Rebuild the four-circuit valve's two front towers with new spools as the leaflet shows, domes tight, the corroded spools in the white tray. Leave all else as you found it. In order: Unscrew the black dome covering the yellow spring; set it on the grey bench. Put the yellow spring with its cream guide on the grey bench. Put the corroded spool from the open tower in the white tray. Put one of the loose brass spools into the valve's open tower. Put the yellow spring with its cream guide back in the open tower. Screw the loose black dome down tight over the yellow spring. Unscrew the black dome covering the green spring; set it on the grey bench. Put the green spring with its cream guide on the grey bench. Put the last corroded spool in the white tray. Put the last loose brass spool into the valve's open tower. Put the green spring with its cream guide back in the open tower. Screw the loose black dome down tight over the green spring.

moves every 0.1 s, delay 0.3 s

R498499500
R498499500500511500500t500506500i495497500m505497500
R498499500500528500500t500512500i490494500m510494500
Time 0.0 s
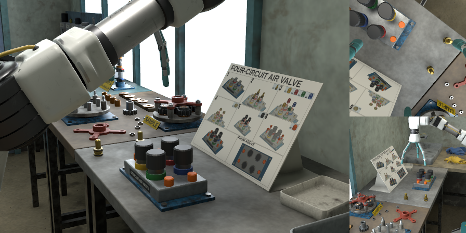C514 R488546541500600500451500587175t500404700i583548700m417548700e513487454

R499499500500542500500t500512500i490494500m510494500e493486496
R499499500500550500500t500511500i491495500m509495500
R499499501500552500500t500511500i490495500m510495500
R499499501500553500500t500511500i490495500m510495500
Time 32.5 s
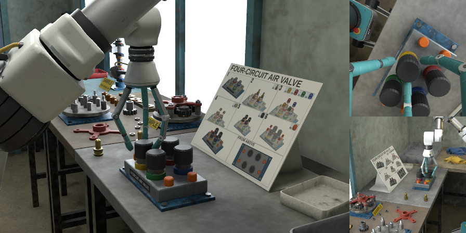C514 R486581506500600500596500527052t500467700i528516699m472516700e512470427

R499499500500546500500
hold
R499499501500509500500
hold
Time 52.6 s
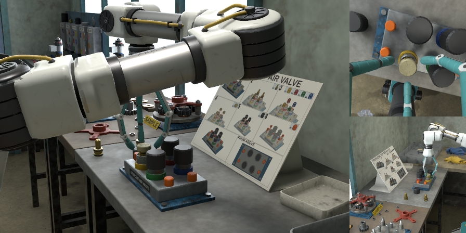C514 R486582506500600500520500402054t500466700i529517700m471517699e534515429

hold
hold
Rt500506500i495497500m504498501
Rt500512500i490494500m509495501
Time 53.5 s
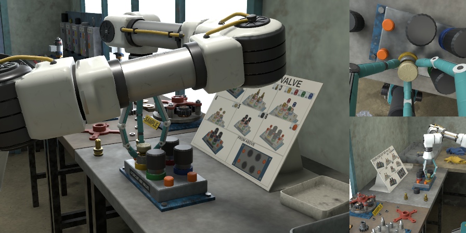C514 R486585506500600500520500402032t500478700i520511700m480511700e534516429

R499492501t500507498i490494497m508495497
R498484501t500504499i492495498m506496498e498489498
R498474500i493496498
R496470502
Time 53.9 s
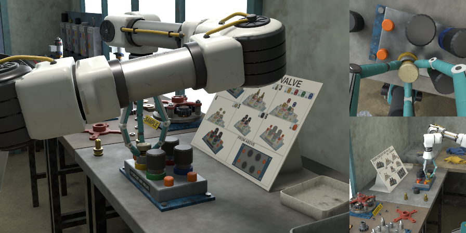C514 R486585506500600500520500402024t500482699i517510699m485510698e534516429

R493470506
R486475515
R475483527
R465490538e482489546
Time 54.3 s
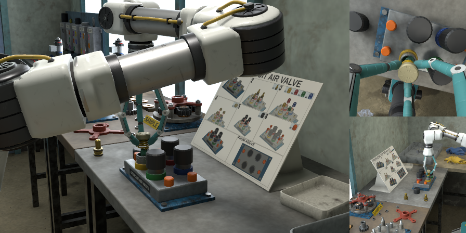C514 R485576507500600500520500402023t500482699i516509699m485509698e533510430

R458495546e477489553
R457499547
R460503543
R467511535
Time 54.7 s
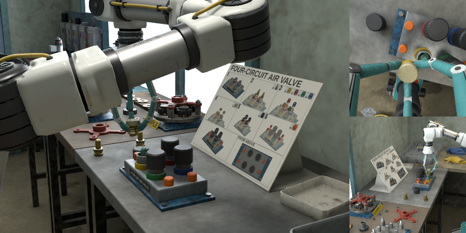C514 R475572518500600499520500402023t500482699i516509699m485509698e527506444

R475523527
R483538518e493519521
R490552510e500527513
R495555504e504530507
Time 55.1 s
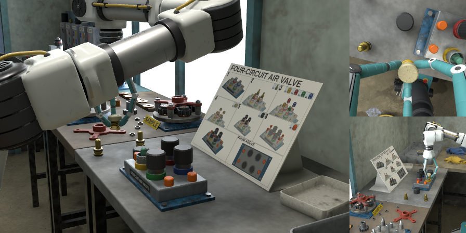C514 R464575531500600499520499402023t500482699i516509699m485509698e520507459

R497551501e505528504
R498539500
R498528500
R499517500
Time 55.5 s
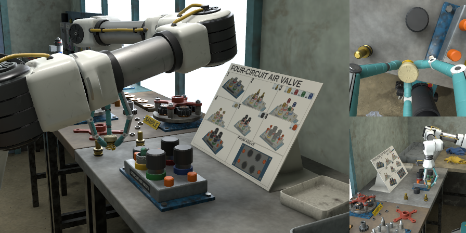C514 R462592533500600499520499402023t500482699i516509699m485509698e520515463

hold
hold
hold
hold
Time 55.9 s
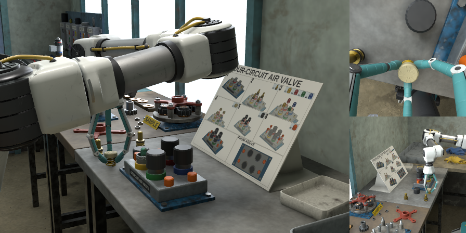C514 R462600533500600500520500402023t500482699i516509699m485509698e520519464

Rt500502499i496498499m503499499
Rt500501500i500500501m500500501
Rt500499500i501500500m499500500
Rt500498500i501501500m499501500
Rt500497500i502501499m498501499
Rt500497500i503501500m498502500
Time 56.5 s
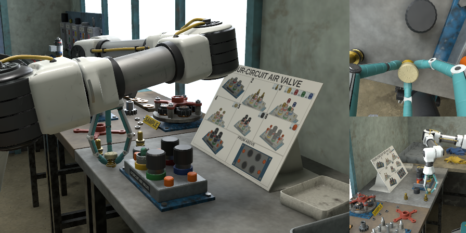C514 R462600533500600500520500402025t500481699i517510699m484510699e520519463

Rt500492500i507504500m493504500
Rm493504501
Rt500494501i505503501
Rm497501501
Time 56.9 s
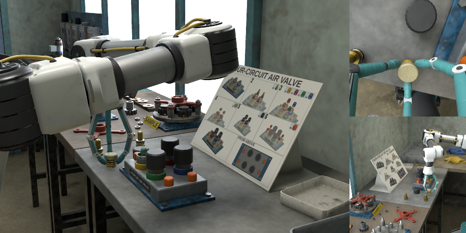C514 R462600533500600500520500402031t500478699i519511699m482511698e520519463

R499492500
R499477500
R499460500
R499446500
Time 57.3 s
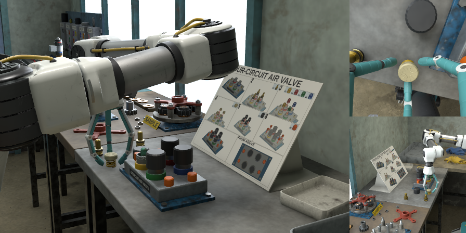C514 R462600533500600500520500402046t500470700i525515700m475514700e520519463

R501443497e498471491
R506447493e500472487
R512458485
R519472477
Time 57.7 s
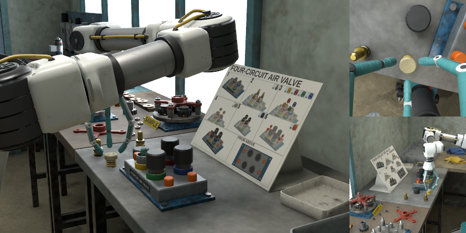C514 R462587533500600500520500402046t500470700i526515700m475514700e520512462

R527484469
R535493461e524501453
R539497456
R540500454
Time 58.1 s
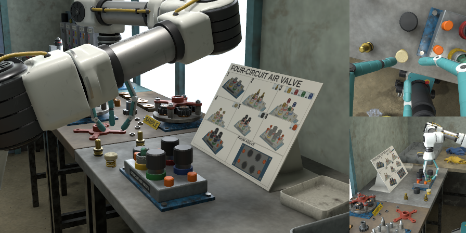C514 R467574528500600500520500402046t500470700i526515700m475514700e523506453

R535504459
R526510469
R516517481e509511475
R507523491e506514488
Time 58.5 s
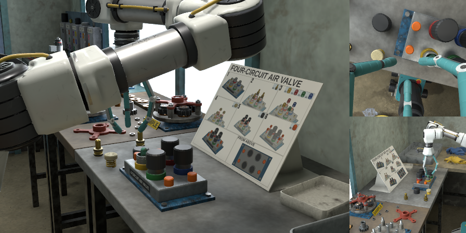C514 R480573513500600501520501402046t500470700i526515700m475514700e531508435

R502524498e504514496
R499522500
R499514501
hold
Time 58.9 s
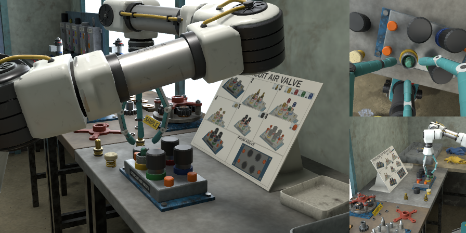C514 R486579506500600500520500402046t500470700i526515700m475514700e534513429

hold
hold
hold
Rt500506500i494497500m505497500
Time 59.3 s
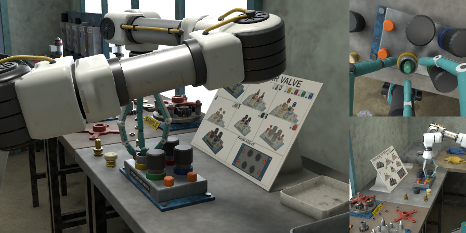C514 R486584506500600500520500402046t500470700i526515700m475514700e534515429

Rt500512500i489494500m510494500
Rt500513500i489493500m511494500
Rt500513500i489493500m511494500
Rt500504498i494496498m505497498
Rt500511496i486492494m513492495
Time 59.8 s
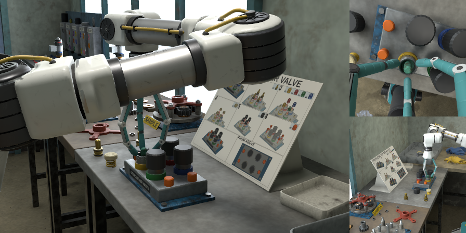C514 R486584506500600500520500402025t500481700i516510700m483509700e534515429

Rt500501500i498499499m501500500
Rt500507499i490495497m508496498
Rt500512496i484491494m515492494
Rt500514495i480489492m518490493
Ri481489492
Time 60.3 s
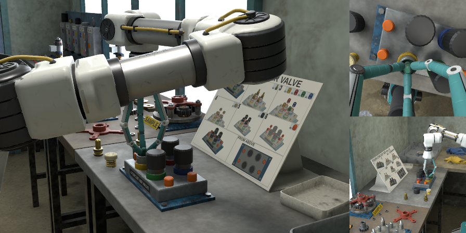C514 R486584506500600500520500402011t500488699i511506699m490506699e534515429

Rm517490493
R499497500
R499493500
R498487500
R498480501t500515494i479488490m520489491
R498474501t500517493i476486489m522488490
R498470501t500519492i474485487m525487488
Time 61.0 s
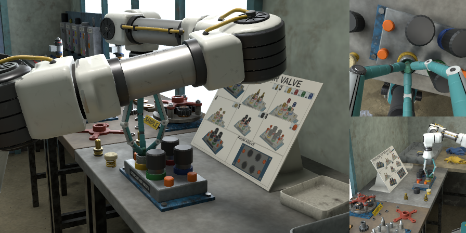C514 R486583506500600500520500402010t500489699i510506699m490506699e534514429

R499471501
R498479500t500518493m525486488
hold
hold
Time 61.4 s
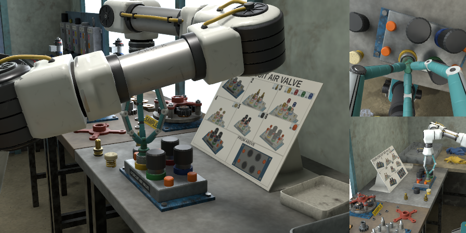C514 R486575507500600500520500402009t500490698i510506699m490506699e533510429

R499501501
R499501500
hold
R499498500
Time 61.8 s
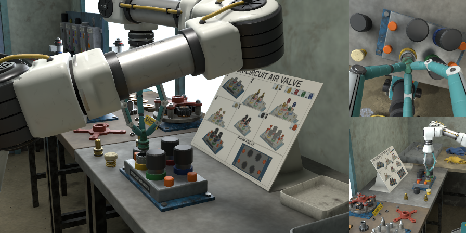C514 R486572506500600500520500402009t500490698i510506699m490506699e533509429

R501488500500502500500e499491494
R505478498500504499500e498486491
R517476494500507499500
R529481489500510500500
